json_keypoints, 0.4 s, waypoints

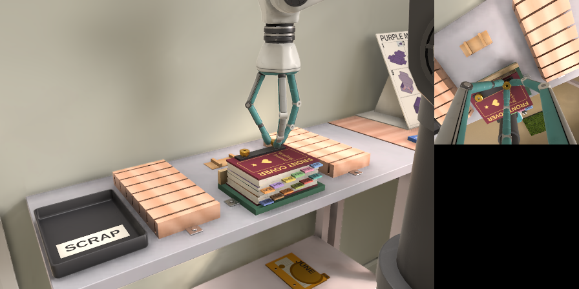R 492 -228 868, 0 1 -100, -83 -55 0, 15, tips 0 -14 199, 12 7 199, -11 7 199. Base. Camera -93 255 1144, 81 -47 -35, -51 -86 -2
{"arm": {"points": [492.3, -228.9, 988.2, 506.6, -218.6, 868.2, 477.8, -237.7, 868.1], "thumb": [0.0, -13.7, 198.7], "index": [12.0, 7.4, 198.6], "middle": [-11.4, 6.7, 198.9]}, "base": [0.0, 0.0, 0.000]}

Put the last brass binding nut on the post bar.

{"arm": {"points": [491.9, -229.7, 985.9, 500.3, -223.3, 865.9, 483.3, -234.6, 865.9], "thumb": [0.0, -3.9, 195.6], "index": [-1.5, 0.1, 193.7], "middle": [1.6, -2.0, 193.9]}, "base": [0.0, 0.7, 0.000]}
